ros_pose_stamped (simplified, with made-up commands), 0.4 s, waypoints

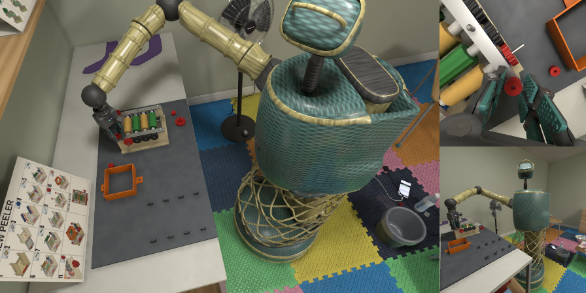R 779 -241 131, -1 0 -100, 76 65 0, 30. Base. Camera 434 569 1012, -9 -58 -81, -98 20 -4
pose: {position: {x: 0.7794, y: -0.2413, z: 0.1312}, orientation: {x: -0.420, y: -0.908, z: -0.001, w: 0.003}}
gripper: {position: 0.0300}
base: {forward: 0.0000, left: 0.0000, turn_left: 0.000}

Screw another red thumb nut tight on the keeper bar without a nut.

pose: {position: {x: 0.7792, y: -0.2410, z: 0.1311}, orientation: {x: -0.420, y: -0.907, z: 0.000, w: 0.004}}
